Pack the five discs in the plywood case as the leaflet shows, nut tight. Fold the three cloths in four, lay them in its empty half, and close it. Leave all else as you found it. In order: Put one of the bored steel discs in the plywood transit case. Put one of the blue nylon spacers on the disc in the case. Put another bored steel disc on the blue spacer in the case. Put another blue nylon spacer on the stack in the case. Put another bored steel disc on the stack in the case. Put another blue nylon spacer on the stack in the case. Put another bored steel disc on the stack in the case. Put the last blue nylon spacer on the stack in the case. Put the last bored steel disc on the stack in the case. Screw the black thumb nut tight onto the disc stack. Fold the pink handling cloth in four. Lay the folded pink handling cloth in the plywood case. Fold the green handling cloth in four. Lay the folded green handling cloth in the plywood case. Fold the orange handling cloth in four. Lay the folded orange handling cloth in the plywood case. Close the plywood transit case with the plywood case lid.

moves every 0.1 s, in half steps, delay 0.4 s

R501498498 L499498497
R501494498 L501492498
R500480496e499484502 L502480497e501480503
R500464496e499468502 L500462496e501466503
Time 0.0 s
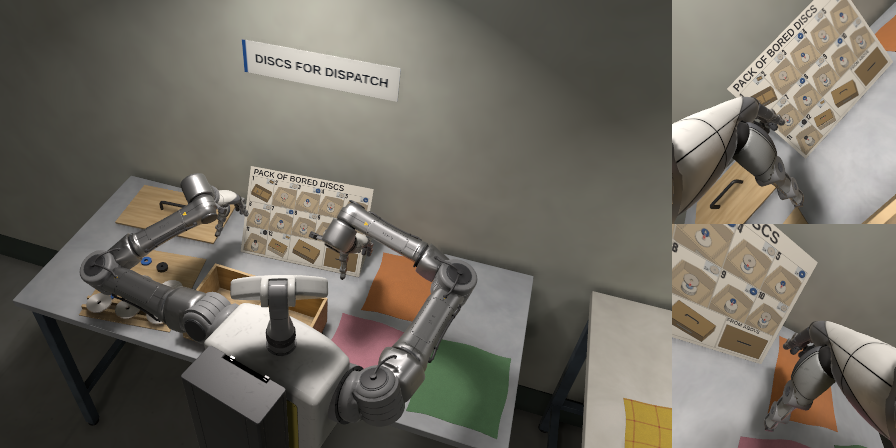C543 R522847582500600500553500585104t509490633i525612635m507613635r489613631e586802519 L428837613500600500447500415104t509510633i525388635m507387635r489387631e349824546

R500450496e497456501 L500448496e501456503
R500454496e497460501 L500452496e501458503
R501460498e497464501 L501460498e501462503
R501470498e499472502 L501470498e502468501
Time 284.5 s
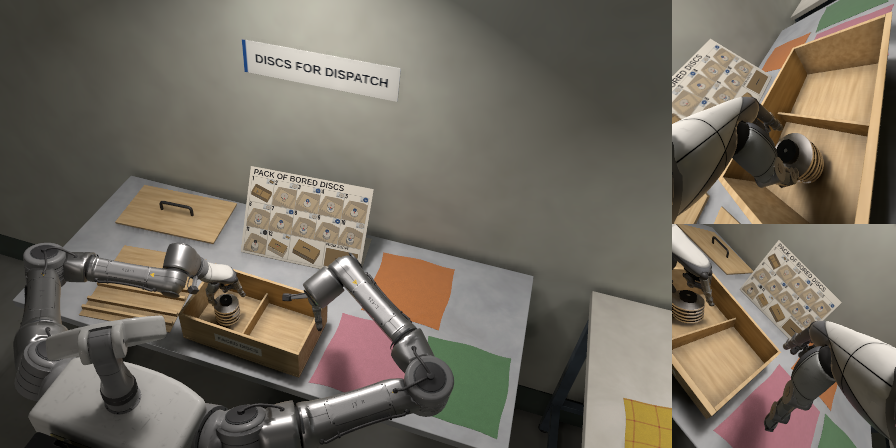C543 R498827520500600500503500600104t509490633i525612635m506613635r489613631e556782430 L429859554498600500411498455041t513483634i516398637m507453580r489456572e319802530

Lt500499500
hold
Lt500504500
Lt499500500i500502501m500500499r500500499
Lt500495499i500507502m500500497r500500497
Lt500493499i500507502m500500496r500500497
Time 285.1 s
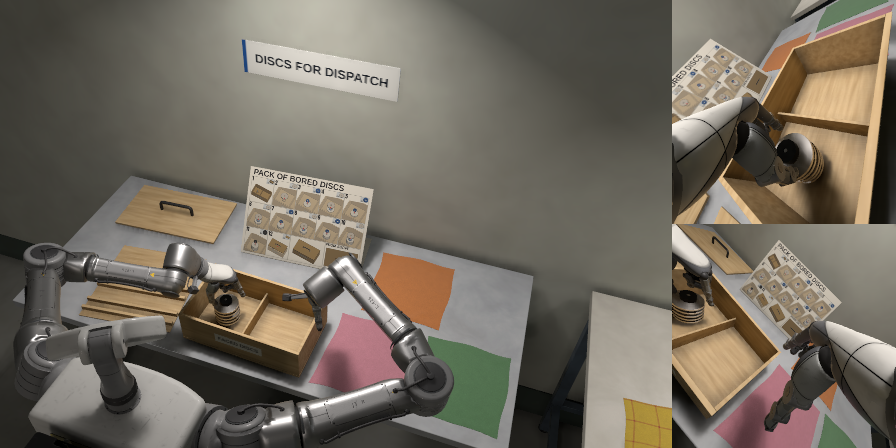C543 R498827520500600500503500600104t509490633i525612635m506613635r489613631e556782430 L429859554498600500411498455042t513481634i517392636m507453580r489456572e319802530

Lt500503500i500499499m500500501r500500501
Lt500503501i500497499
Lt500500501
Lt500499500
hold
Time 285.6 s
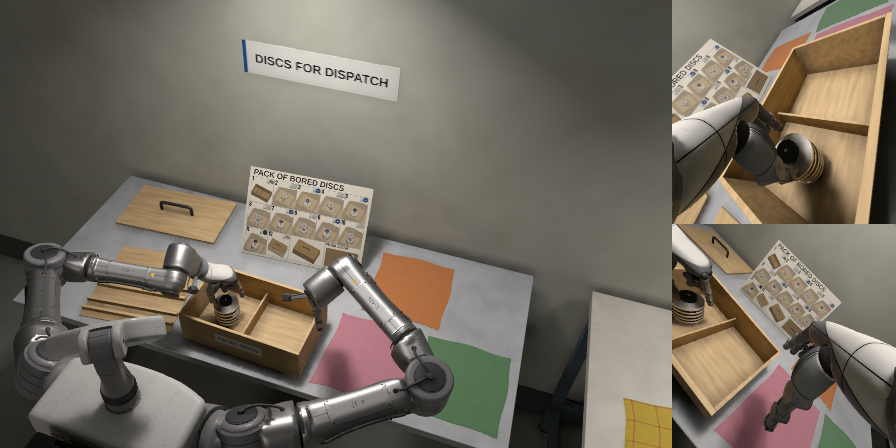C543 R498827520500600500503500600104t509490633i525612635m506613635r489613631e556782430 L429859554498600500411498455037t514479633i517398637m507453578r489457569e319802530

Lt500500499
Lt500499500i500492498
Lt500500501
Lt500500501
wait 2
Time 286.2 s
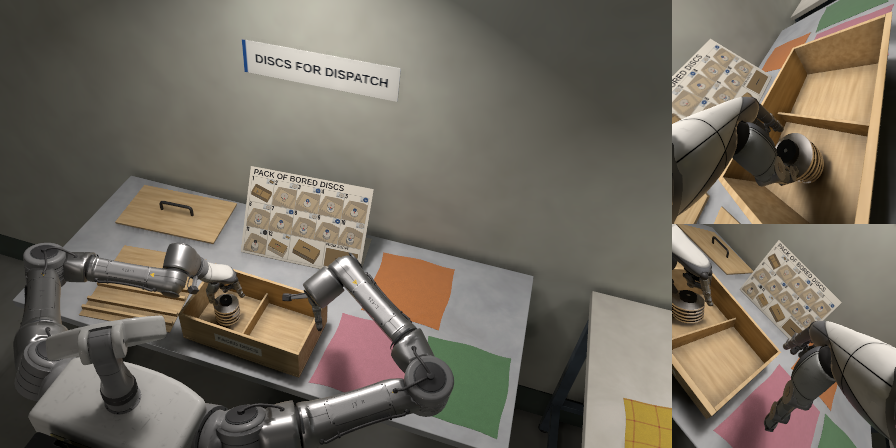C543 R498827520500600500503500600104t509490633i525612635m506613635r489613631e556782430 L429859554498600500411498455039t514480634i517396637m507453580r489456571e319802530

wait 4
Lt500500499i500503501
Lt500496499i500508502m500500497r500500497
Lt500495499i500508502
Lt499504500i499497499m500500499r500500499
Lt500503500i500497498m500500503r500500503
Lt500501501i500500499m500500503r500500503
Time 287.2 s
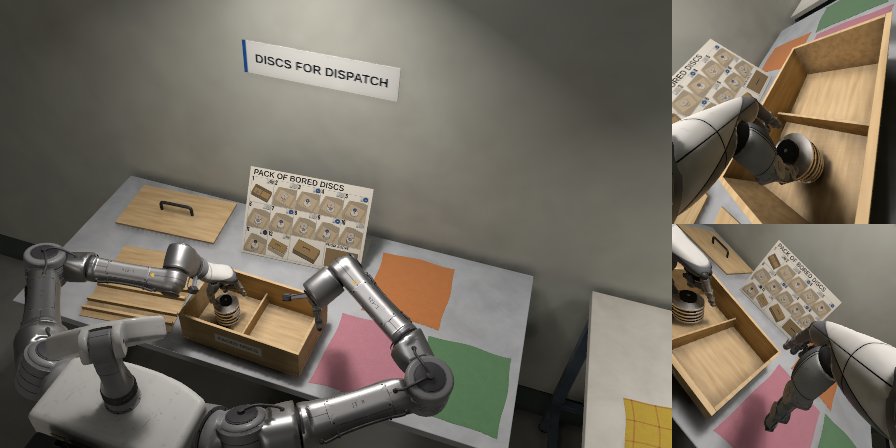C543 R498827520500600500503500600104t509490633i525612635m506613635r489613631e556782430 L429859554498600500411498455039t514479634i517394636m507453579r489456570e319802530

Lt500500501i500504499
Lt500500501i500505500
Lt500500499i500505500
Li500506500
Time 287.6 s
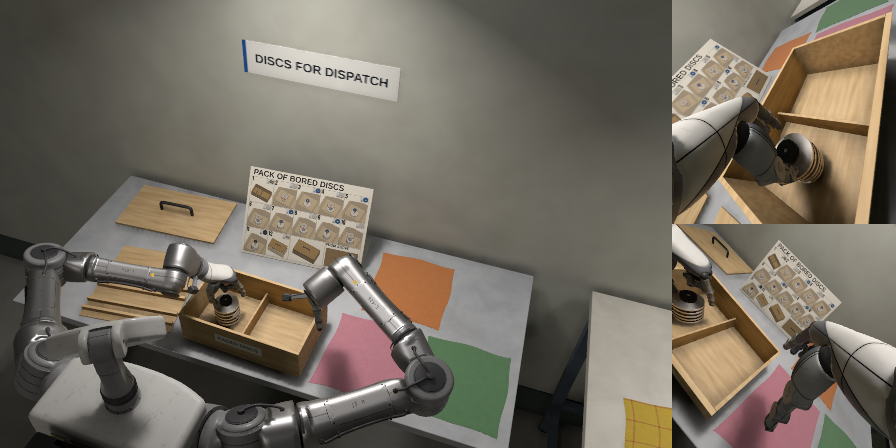C543 R498827520500600500503500600104t509490633i525612635m506613635r489613631e556782430 L429859554498600500411498455040t514480634i516395636m507453580r489456571e319802530

Li500505500
Li500505500
Lt500501500i500505500
Li500505500
Lt499505500i500505500
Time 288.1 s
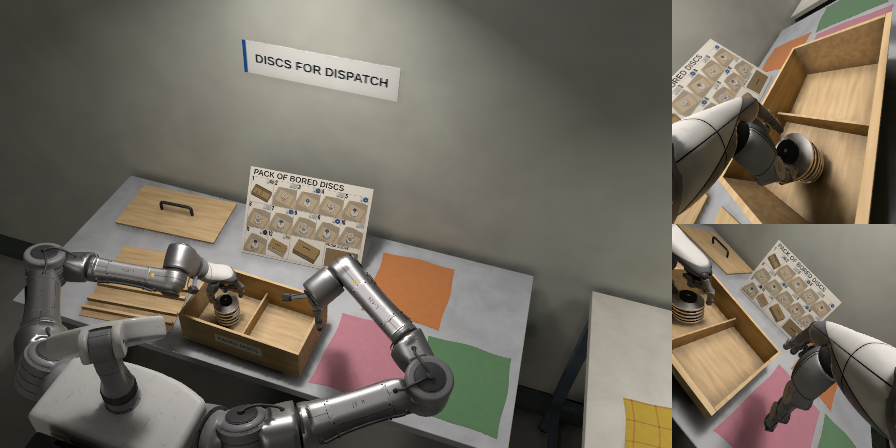C543 R498827520500600500503500600104t509490633i525612635m506613635r489613631e556782430 L429859554498600500411498455034t514479634i516404635m507453580r489456572e319802530

Li500505500
Li500505500
Lt500502500i500505500
Lt500502500i500505500
Li500505500
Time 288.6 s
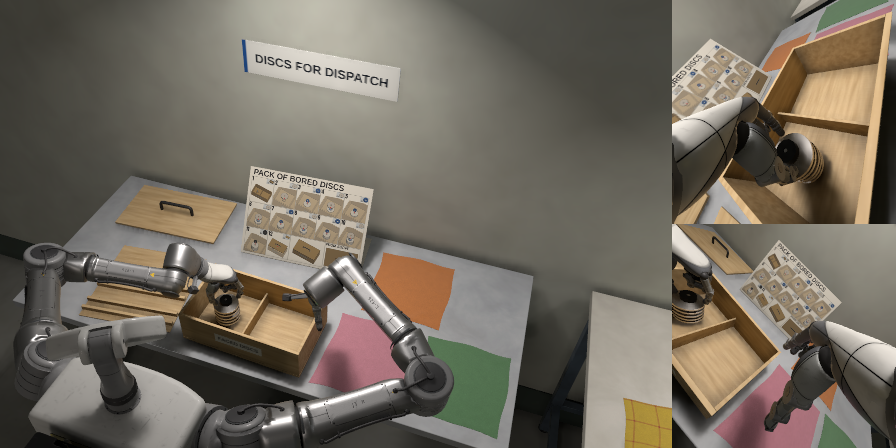C543 R498827520500600500503500600104t509490633i525612635m506613635r489613631e556782430 L429859554498600500411498455034t513482634i516411635m507453580r489456572e319802530

Li500505500
Li500505500
Li500505500
Li500505500
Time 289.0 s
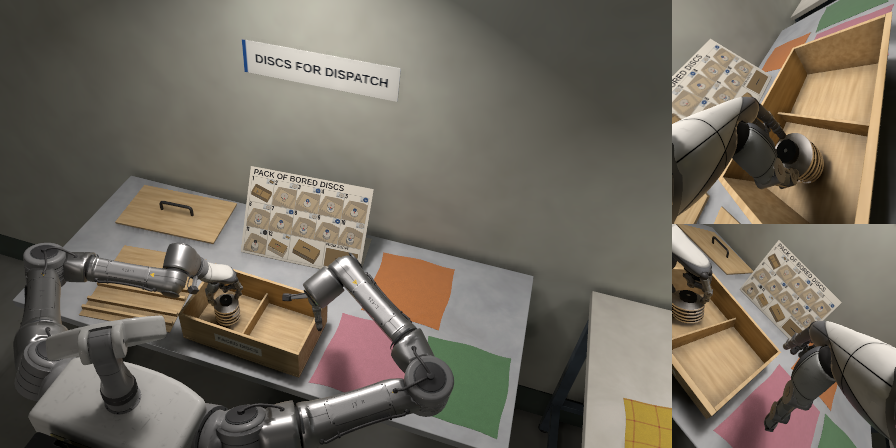C543 R498827520500600500503500600104t509490633i525612635m506613635r489613631e556782430 L429859554498600500411498455034t513485634i516417635m507453580r489456572e319802530

Li500505500
Lt500499500i500501500
L497498498t500494500i500504499m500500499r500500499
Lt501490500i501509498m500500497r500500497
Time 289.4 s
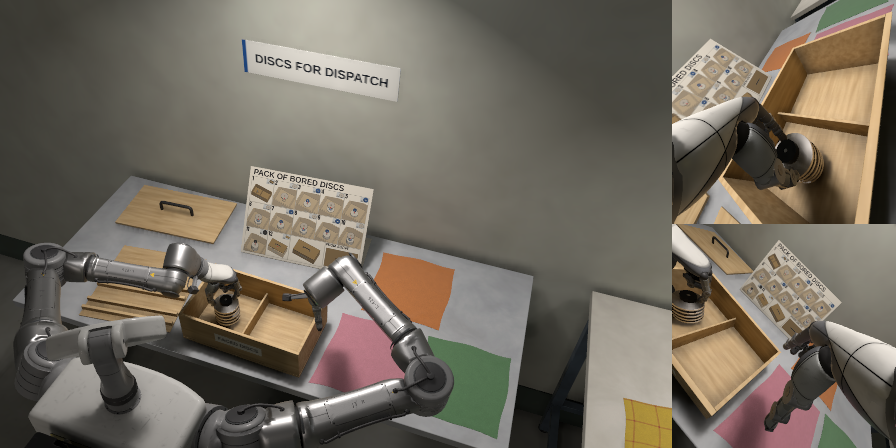C543 R498827520500600500503500600104t509490633i525612635m506613635r489613631e556782430 L429859554498600500411498455031t513486634i517424636m507453580r489456572e319802530

Lt501489499i501511497m500500496r500500497
Lt500492499r500500497
Lt500492499i501514497m500500497r500500497
L497498498501496498500t500489498i502518496m500500497r500500497
L495498497500488496500t501478494i504528491m500500497r500500497
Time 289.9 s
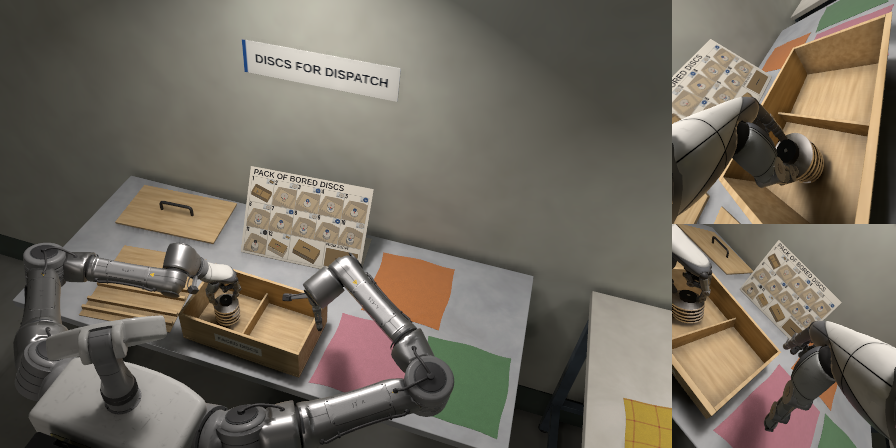C543 R498827520500600500503500600104t509490633i525612635m506613635r489613631e556782430 L429859554498600500411498455022t514477634i517425635m507453578r489456569e319802530

L495500497500484496500t502472491i505533487m500500497r500499497
Lt502472491i506533486m500500497r500499497
Lt502471491i504536485m500500497r500499497
Lt502471491m500500497
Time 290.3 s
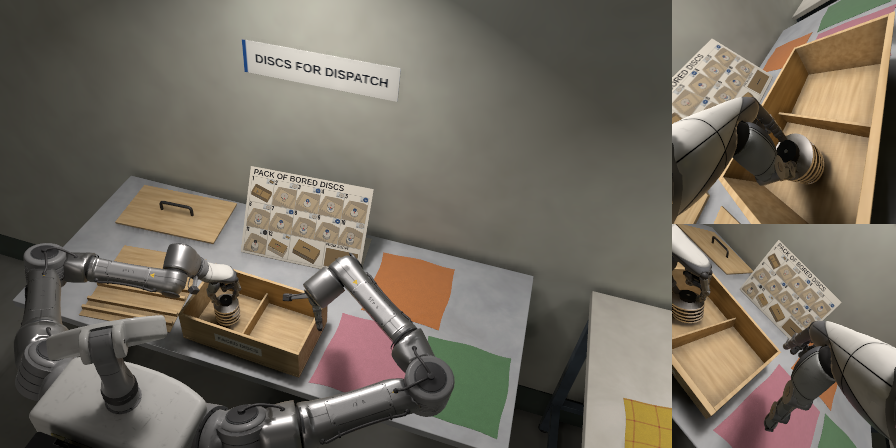C543 R498827520500600500503500600104t509490633i525612635m506613635r489613631e556782430 L429859554500600500413499451018t515474633i516427635m507453574r489456565e318803530

Lt502471491m500499497r500499498
Lt502471491
Lt502471490m500499499r500498499
Lt502471490
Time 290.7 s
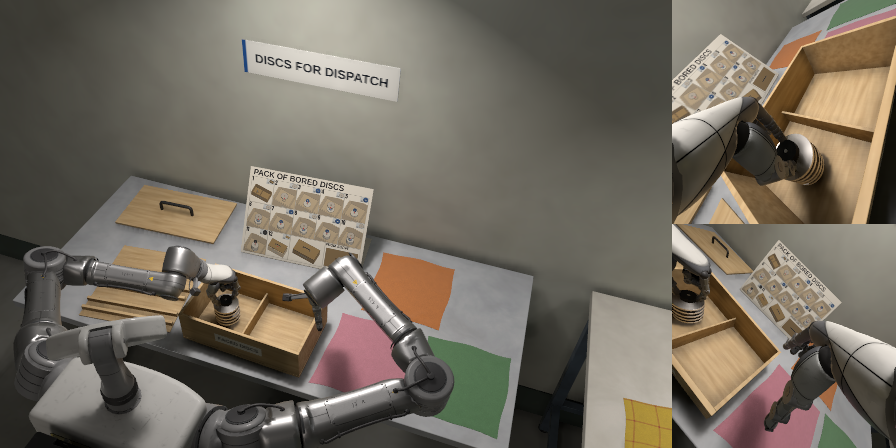C543 R498827520500600500503500600104t509490633i525612635m506613635r489613631e556782430 L429859554500600500415500448017t515474633i516428635m507453570r489455562e318805530

Lt502471490
Lt502471491
Lt502471491
Lt502471490
Lt502471490
Lt502471490
Lt502471490
Lt502471490
L497500498500506500500t502471490
L497500498500510500500t502471490
L497500498500510500500t502471490
L495500497500510500500t502471490
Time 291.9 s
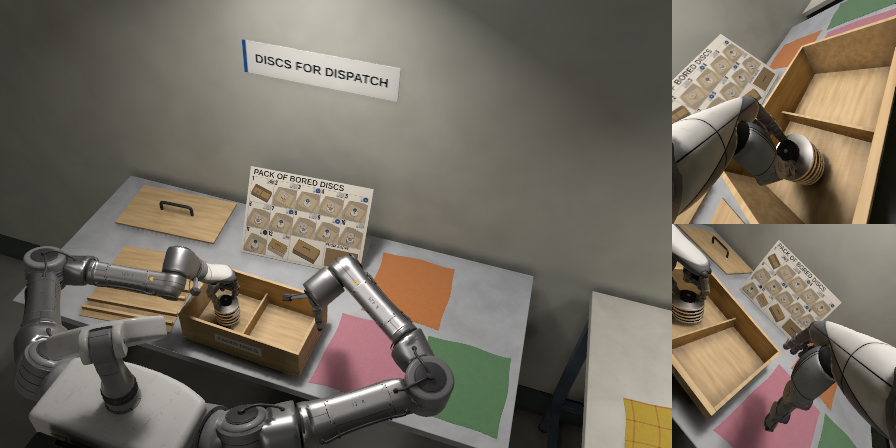C543 R498827520500600500503500600104t509490633i525612635m506613635r489613631e556782430 L429859554500600500415500448018t515474633i517427635m507452568r489453560e318805530

L495500497500512500500t502471490
L497500498500512500500t502471490
L497500498500510500500t502471491
L495500497500510500500t502471490
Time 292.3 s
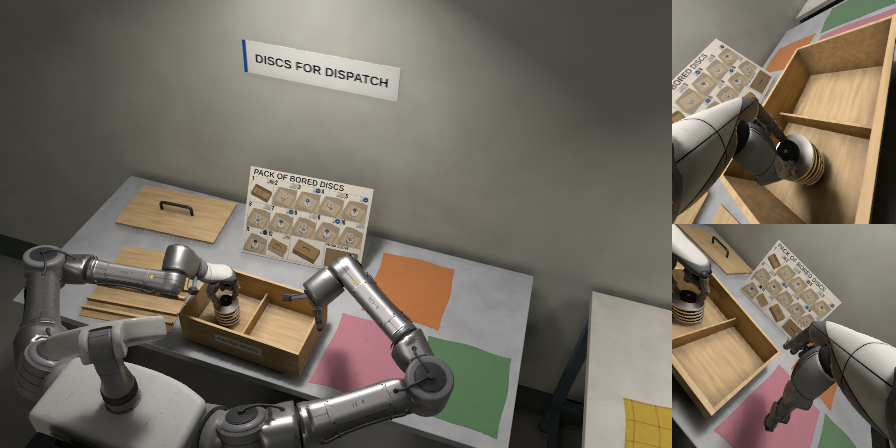C543 R498827520500600500503500600104t509490633i525612635m506613635r489613631e556782430 L429859554500600500411500454018t515474633i517427635m507452568r489453560e318803530

L495500497500512500500t502471490
L497500498500512500500t502471490
L497498498500510500500t502471491
L495498497500510500500t502471490
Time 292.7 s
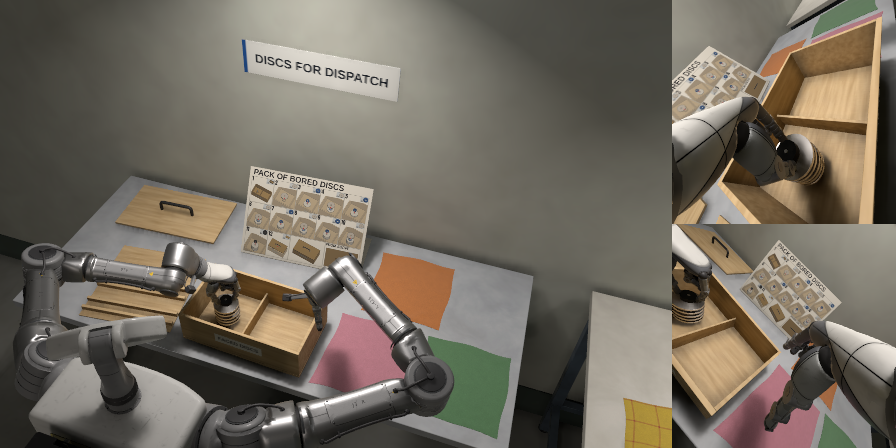C543 R498827520500600500503500600104t509490633i525612635m506613635r489613631e556782430 L429859554500600500408501461018t515474633i517428635m507452568r489453560e318802530

L495500497500512500500t502471490
L497500498500512500500t502471491
L497500498500510500500t502471491
L497500498500510500500t502471491
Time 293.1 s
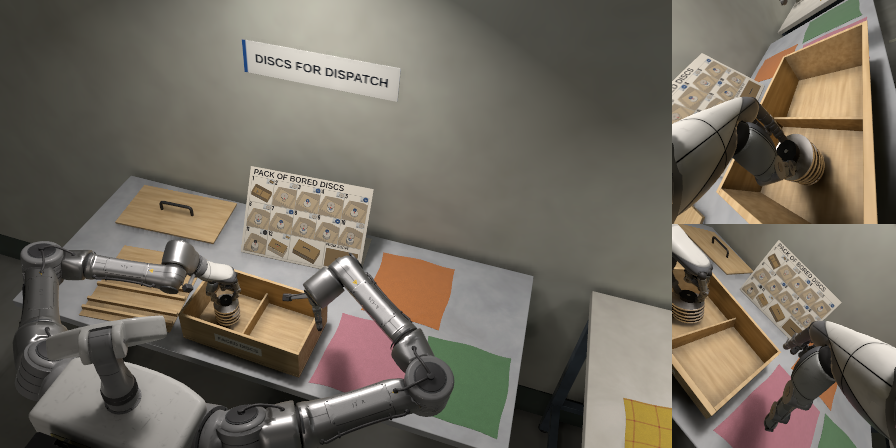C543 R498827520500600500503500600104t509490633i525612635m506613635r489613631e556782430 L429859554500600500405500469018t515474633i517428635m507452568r489453560e318800530

L496500500500512500500t502471490
L494500499500512500500t502471490
L495500497500510500500t502471490
L497500498500510500500t501471491
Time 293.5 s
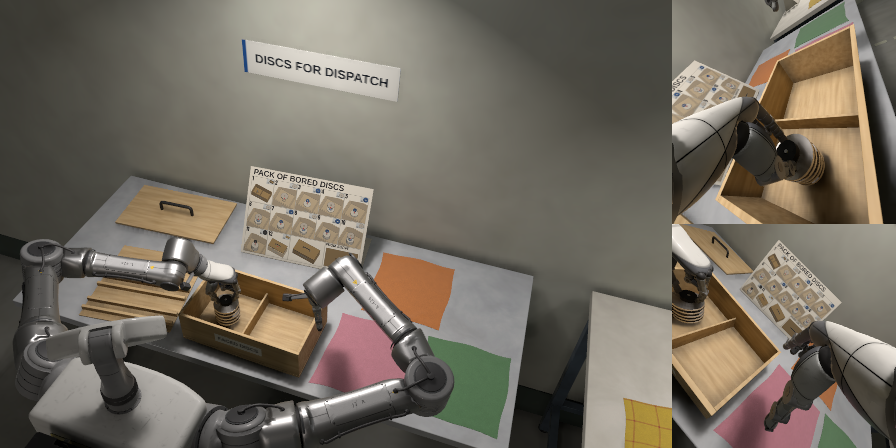C543 R498827520500600500503500600104t509490633i525612635m506613635r489613631e556782430 L429859554500600500403500476018t515474633i517428635m507452568r489453560e318799530

L496500500500512500500t501471491
L497498498500512500500t501471491
L497500498499510502500t501471491
L496500500500510500500t501471491
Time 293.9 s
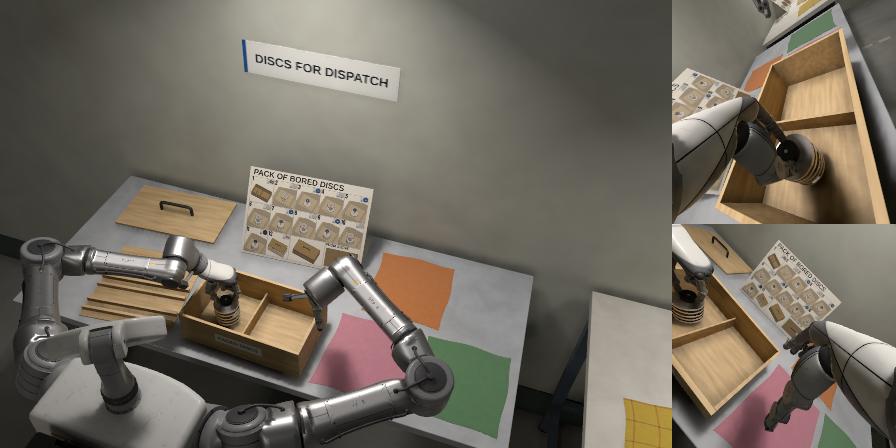C543 R498827520500600500503500600104t509490633i525612635m506613635r489613631e556782430 L429859554501600501401501484018t515474633i517428635m507452568r489453560e318797531

Lt501470490
Lt501470490
Lt501470490
Lt501471490
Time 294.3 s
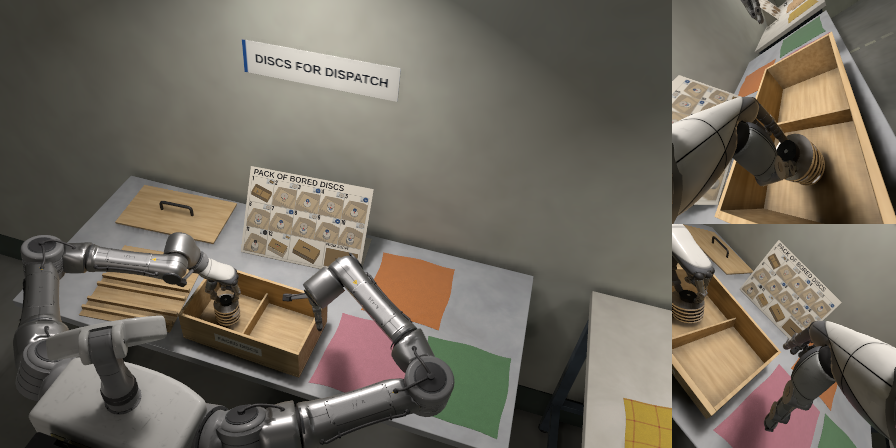C543 R498827520500600500503500600104t509490633i525612635m506613635r489613631e556782430 L429859554500600500400500492018t515474633i517428635m507452568r489453560e319796531

L494500499500502500500t501471490
L494500499500512500500t501470490
L497500498499520502500t501471491
L497500498499524502500t501471491
L496498500500526500500t501471491e513490505
L496498500500526500500t501471491
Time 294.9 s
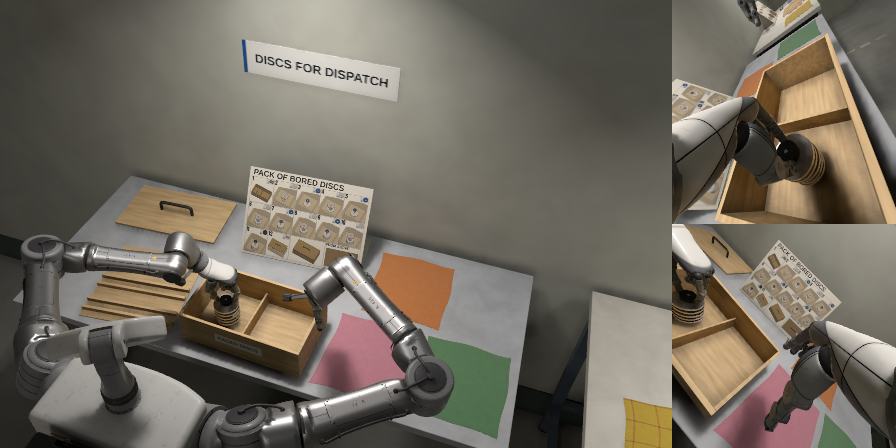C543 R498827520500600500503500600104t509490633i525612635m506613635r489613631e556782430 L429859554501600501400501496018t515474633i517428635m507452568r489453560e319795531

L496500500500524500500t501471491
L496500500500524500500t501471491
L496500500500524500500t501471491
L496500500500526500500t501471491
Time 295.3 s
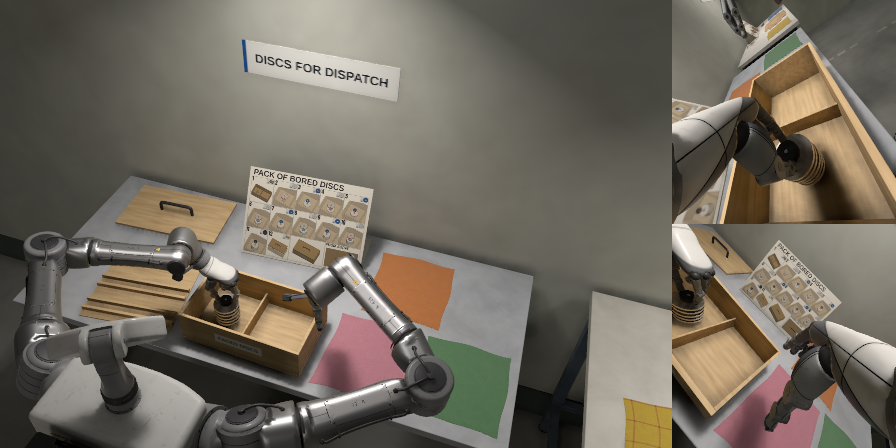C543 R498827520500600500503500600104t509490633i525612635m506613635r489613631e556782430 L429859554500600500401500514018t515474633i517428635m507452568r489453560e322794532

L496500500500526500500t501470490
L496500500499524502500t501470490
L496500500499524502500t501470491
L496498500500524500500t501470491
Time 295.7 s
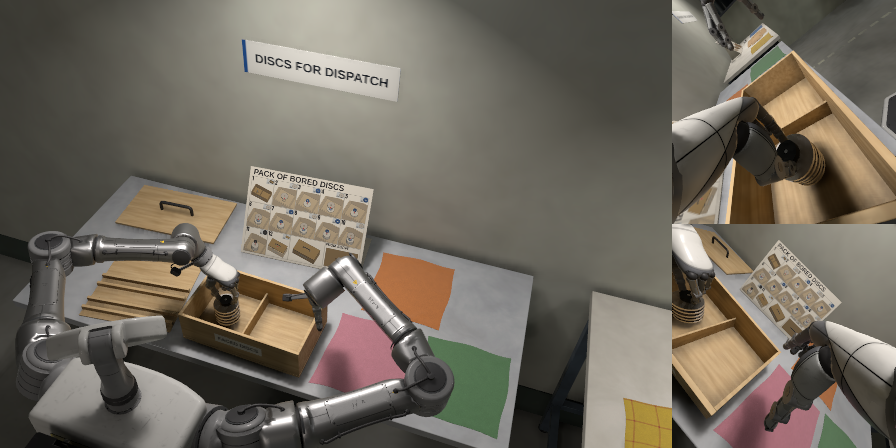C543 R498827520500600500503500600104t509490633i525612635m506613635r489613631e556782430 L429859553501600500405500532018t515474633i517428635m507452568r489453560e325795533

L496500500500526500500t501471491
L496500500500526500500t501470490
L496498500500524500500t501470490
L496500500500524500500t501470491
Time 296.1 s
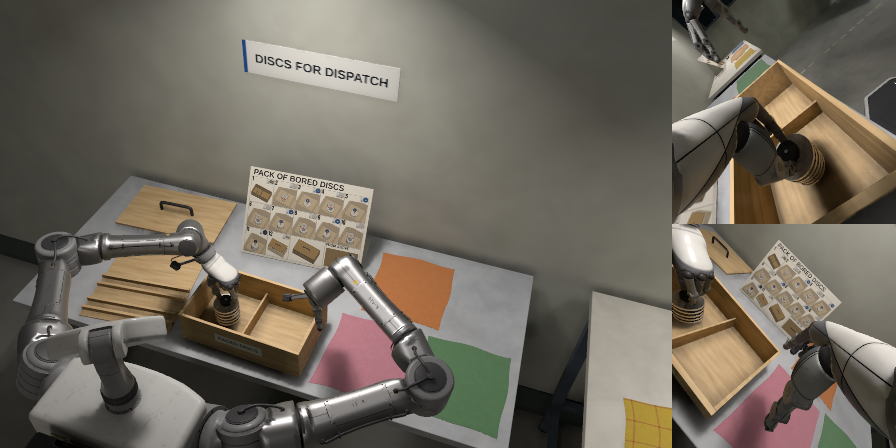C543 R498827520500600500503500600104t509490633i525612635m506613635r489613631e556782430 L429859553500600500412500548018t515474633i517428635m507452568r489453560e329796534

L496500500500524500500t501470491e531502506
L496498500500524500500t501471491
L497500501500526500500t501470490
L497500501500526500500t501470490
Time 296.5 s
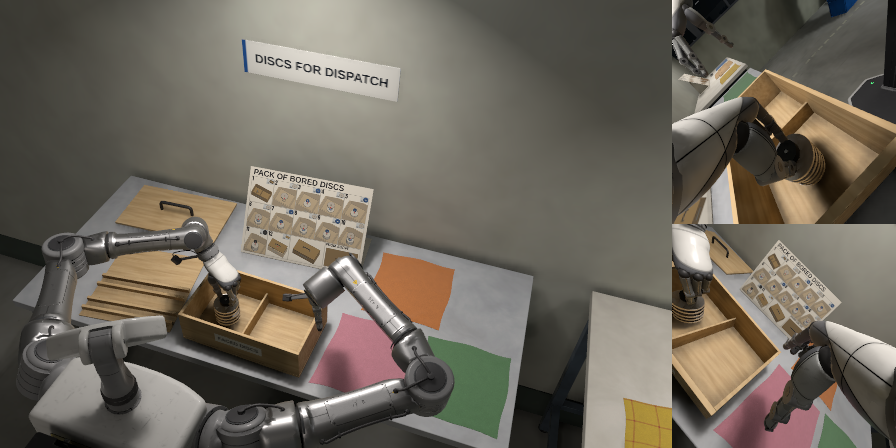C543 R498827520500600500503500600104t509490633i525612635m506613635r489613631e556782430 L429859553501600500422500563018t515474633i517428635m507452568r489453560e333798535

L497498501500524500500t501470490
L497498501500524500500t501470491
L497500501502524501500t501471491
L497500501502524501500t501471491
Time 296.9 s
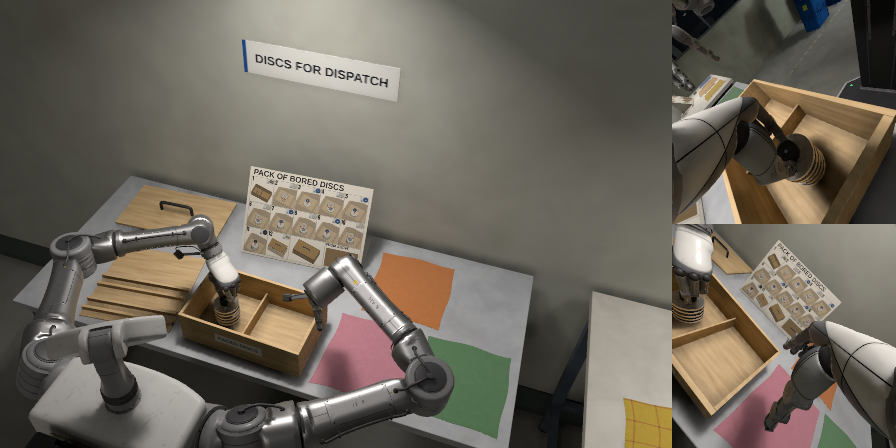C543 R498827520500600500503500600104t509490633i525612635m506613635r489613631e556782430 L429859553501600500435501576018t515474633i517428635m507452568r489453560e338798536

L497498501500526500500t501470490
L497498501499526502500t501470491
L497500501500524500500t501470490
L497500501500524500500t501471491e533494503
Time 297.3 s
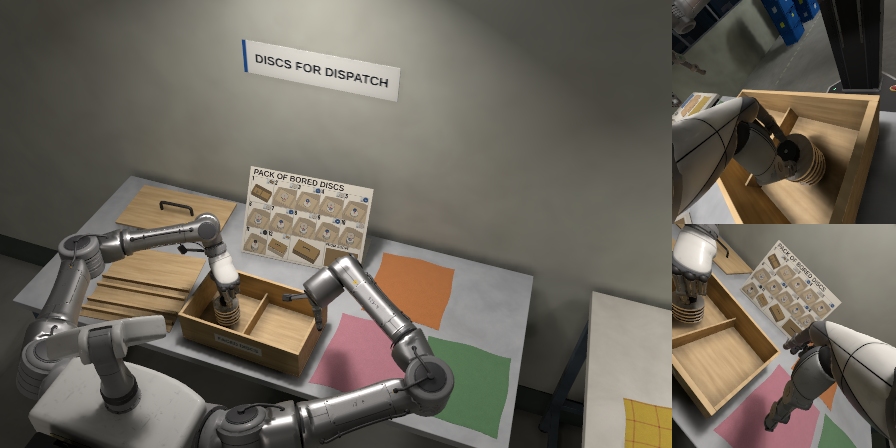C543 R498827520500600500503500600104t509490633i525612635m506613635r489613631e556782430 L429859553501600500449500586018t515474633i517428635m507452568r489453560e343799537

L497498501500524500500t501470491
L497498501502524501500t501470490
L497498501502526501500t501471491
L497498501500526500500t501470491
